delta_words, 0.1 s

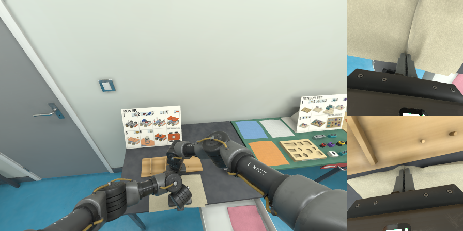R 12 847 363, 0 100 0, 99 0 11, 2. L 28 845 225, -1 99 14, 99 0 11, 2. Base. Head -5 42. Camera 1640, 0 67 74, 100 0 0

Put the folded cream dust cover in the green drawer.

R right 1 down 1 tipaway 0 close 2 L down 1 tipaway 0 close 2 B500500500
